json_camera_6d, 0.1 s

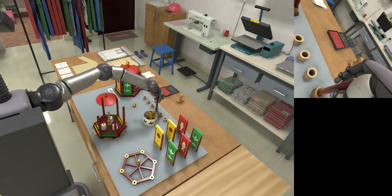R 72 23 1289, -6 80 60, 62 -44 65, 12, tips 13 25 105, 20 49 106, 5 50 106, -8 34 56. Base. Camera 931, 5 -77 -63
{"arm": {"position": [0.072, 0.023, 1.289], "rotation": [-0.783, -0.409, 0.470, 0.620, -0.445, 0.647], "gripper": 0.012, "thumb": [0.013, 0.025, 0.105], "index": [0.020, 0.049, 0.106], "middle": [0.005, 0.050, 0.106], "ring": [-0.008, 0.034, 0.056]}, "base": [0.000, 0.000, 0.000]}

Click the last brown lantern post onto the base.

{"arm": {"position": [0.071, 0.026, 1.291], "rotation": [-0.783, -0.410, 0.469, 0.620, -0.443, 0.647], "gripper": 0.006, "thumb": [0.013, 0.026, 0.105], "index": [0.020, 0.042, 0.105], "middle": [0.005, 0.044, 0.105], "ring": [-0.008, 0.034, 0.055]}, "base": [0.000, 0.000, 0.000]}
